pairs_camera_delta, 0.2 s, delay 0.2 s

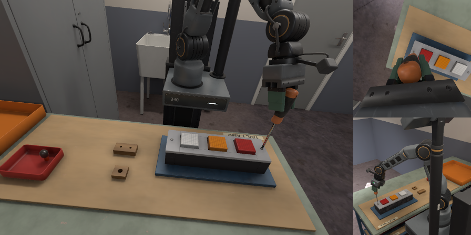R 277 -34 469, 8 97 25, -88 18 -43, 32. Base. Camera 461, 8 -81 -58

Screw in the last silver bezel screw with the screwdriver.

position x=+5 y=+4 z=+3 rotation rx=-2.7 ry=+28.4 rz=+19.2 grip=-32 | base forward=+0 left=+0 turn_left=+0.0
